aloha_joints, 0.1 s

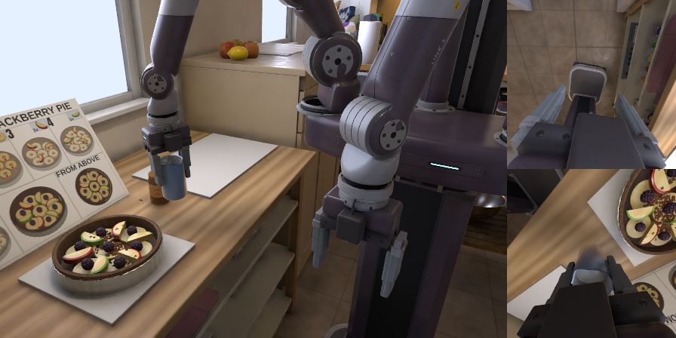R joints 51 28 29 102 -6 23 -116, 271 -468 135, -5 0 -100, 94 -33 -5, 57. L joints -33 19 40 98 0 23 33, 350 2 143, 0 0 -100, 0 -100 0, 94. Torso joints 779. Base. Camera 781 128 502, -74 -53 -42, -58 81 0
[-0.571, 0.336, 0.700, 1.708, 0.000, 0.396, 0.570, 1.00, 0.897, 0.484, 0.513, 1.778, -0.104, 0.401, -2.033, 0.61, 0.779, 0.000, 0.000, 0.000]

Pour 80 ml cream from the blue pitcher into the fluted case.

[-0.570, 0.335, 0.701, 1.709, 0.002, 0.395, 0.568, 1.00, 0.804, 0.536, 0.481, 1.696, -0.111, 0.407, -2.144, 0.46, 0.779, 0.000, 0.000, 0.000]
